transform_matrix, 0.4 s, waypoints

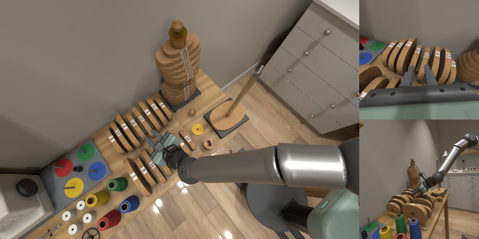R 699 451 137, 86 15 -49, 29 -93 22, 26. Base. Camera 505 449 756, 28 -19 -94, -61 -79 -2
matrix: 0.424 0.289 0.858 0.699 0.327 -0.933 0.152 0.451 0.845 0.216 -0.490 0.137; gripper: 0.026
base: 0.000 0.000 0.000

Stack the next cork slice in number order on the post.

matrix: 0.514 0.001 0.858 0.708 -0.005 -1.000 0.004 0.514 0.858 -0.006 -0.514 0.128
